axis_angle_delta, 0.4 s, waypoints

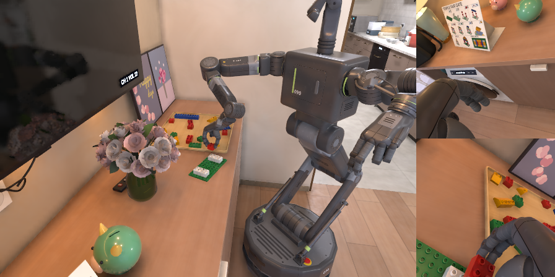R 391 -238 78, 0 -1 -100, 43 -90 0, 25, tips 16 27 124, 23 67 125, 6 67 125, -10 42 56, -22 42 51. L 359 420 327, 0 0 -100, -100 0 0, 77, tips 15 0 124, 24 -93 126, 6 -93 125, -10 -40 66, -21 -39 60. Base. Camera 983 671 692, -47 -75 -47, -84 54 0

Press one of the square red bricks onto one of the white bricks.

right position: 0.0 2.8 -1.7; rotation: -0.04 0.01 1.00 2.0; gripper: 1.1; thumb: 0.2 3.3 -1.3; index: -0.2 -1.6 -0.5; middle: -0.1 -1.9 -0.8; ring: 0.0 0.0 0.1; little: 0.0 0.0 0.0
left position: 0.0 0.0 0.0; rotation: 0.48 -0.77 -0.42 0.3; gripper: 7.8; thumb: -0.1 0.1 0.0; index: 0.0 -0.1 0.0; middle: 0.0 0.0 0.0; ring: 0.0 0.0 -0.1; little: 0.0 0.0 0.0
base: 0.0 0.0 0.1
